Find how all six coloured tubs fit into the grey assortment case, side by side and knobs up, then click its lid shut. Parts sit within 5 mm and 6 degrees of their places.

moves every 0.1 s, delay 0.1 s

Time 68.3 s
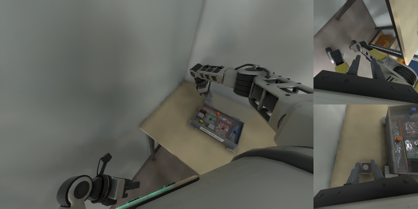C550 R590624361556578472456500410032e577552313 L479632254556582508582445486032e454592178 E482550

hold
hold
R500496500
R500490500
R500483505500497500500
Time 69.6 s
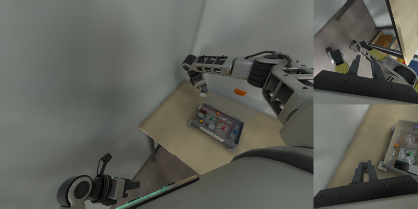C550 R576607364563577496492501400013e584542313 L479632254556582508582445486032e454592178 E482550

R474497460499499500500
R488500458499507500500e509497496
R504500461500513500500e513490495
R514500467500517500500e515488494
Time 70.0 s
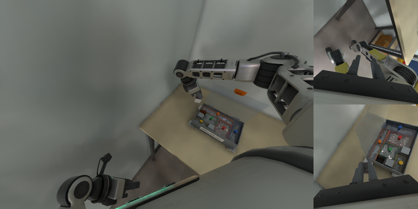C550 R565605348563577498496501400013e588541312 L479632254556582508582445486032e454592178 E482550

R516501474499519500500e513489494
R514504482499518500500e510492495
R510506488499516501500e504497498
R506507492500514500500e502500499
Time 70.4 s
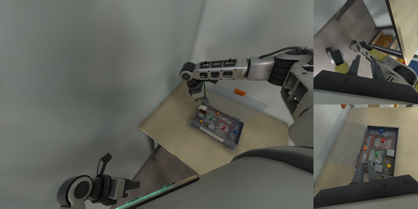C550 R570606337561578482472500404013e593537309 L479633254556582508582445486032e454592178 E482550

R503507496500510500500
R501505499500505500500
R500502499500502500500
hold
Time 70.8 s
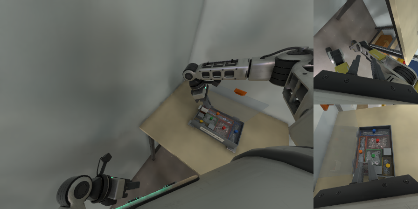C550 R572608335557578473458500409013e593537309 L479632254556582508582445486032e454592178 E482550

R500500500
hold
R500501501499500500500
R499503502497499501500
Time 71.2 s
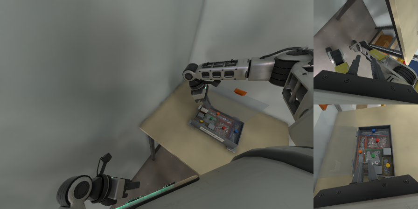C550 R572608335557578473457500410013e593537309 L479632254556582508582445486032e454592178 E482550

R499509502497499501500
R500515501
R501519500
R500519500
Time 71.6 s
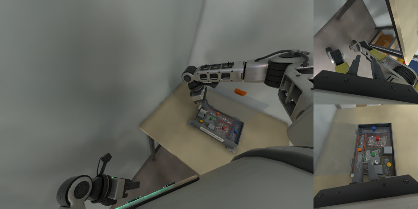C550 R572613335557577471458497409013e592539310 L479632254556582508582445486032e454592178 E482550

R500517500
R499516500
R500514500
R500511500
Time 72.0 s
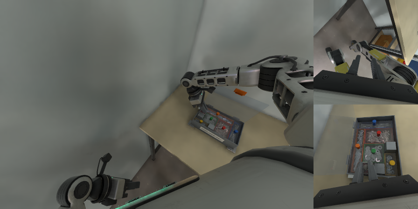C550 R572621335557577471458497409013e589543310 L479632254556582508582445486032e454592178 E482550

R500506500
hold
hold
R500501500499500500514
R500501500499500500504
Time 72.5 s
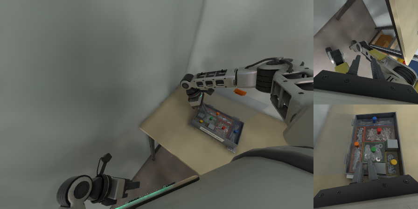C550 R572623335557577471458497409013e589544311 L479632254556582508582445486032e454592178 E482550

hold
hold
R500496500
R500490500
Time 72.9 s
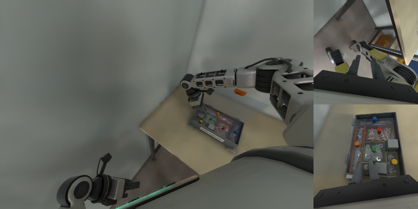C550 R572623335557577470458496409017e588545311 L479632254556582508582445486032e454592178 E482550

R500482500
R500475500
R496470501501497501500
R487468503501491502500e503483501
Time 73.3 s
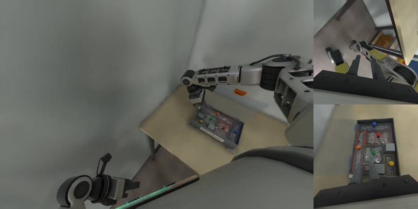C550 R572616335557577471458496409017e591541310 L479632254556582508582445486032e454592178 E482550

R479464505501486503500e497477505
R473460507501483502500e490469509
R478456510501483502500e490462507 Le501501500
R490453514501485501500e497461501
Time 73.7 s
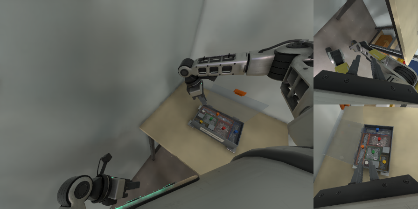C550 R564601337558580483476497403017e590532312 L479633254556582508582445486032e454592178 E482550

R506453515501488500500e506465494
R521457514501490499500e516471487
R535465511500493499500e524482482
R545475507500495498500
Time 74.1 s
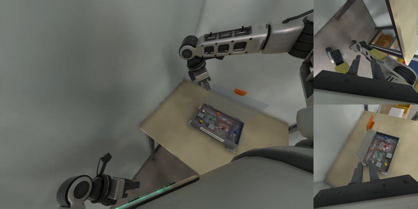C550 R565581343560580496495499400017e592516310 L479632254556582508582445486032e454592178 E482550

R551485503500498496500
R553494499501502495500
R552501496501506494500
R550508495500508493500
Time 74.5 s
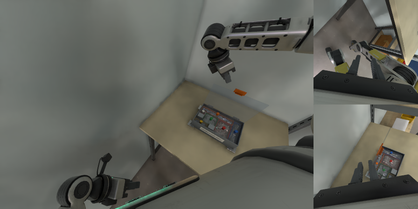C550 R586573345563578498498499400017e605516299 L479632254556582508582445486032e454592178 E482550

R540512495500509493500
R526515496500509495500
R513513497500506497500
hold
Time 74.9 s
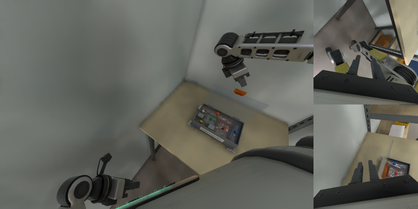C550 R603578342569572490485500401017e610520294 L479632254556582508582445486032e454592178 E482550

hold
hold
hold
R492500485500501499483
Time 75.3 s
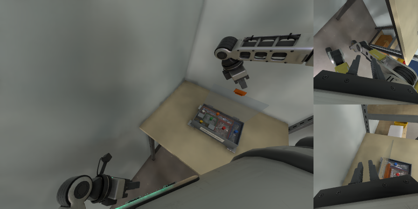C550 R604579342569571488483500401017e610521294 L479632254556582508582445486032e454592178 E482550

R483500470
R477502464500502500500
R474506464e501499499
R474512465499502500500e497498504
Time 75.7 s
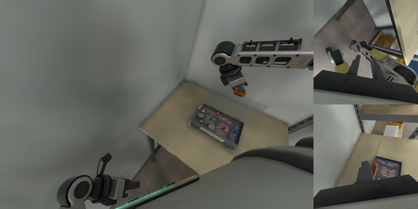C550 R597580330570571488482501402000e612522293 L479632254556582508582445486032e454592178 E482550

R474516466499502500500e492500509
R475522468499503500500
R477527470500503500500
R479532473
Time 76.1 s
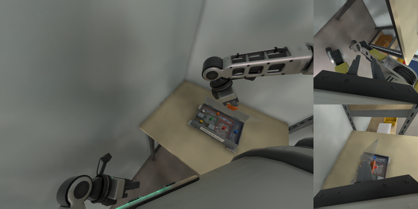C550 R586588316570570485479500402000e609522296 L479632254556582508582445486032e454592178 E482550

R482535476500502500500
R485537480499502501500
R488537484499502501500
R491532489500502501500
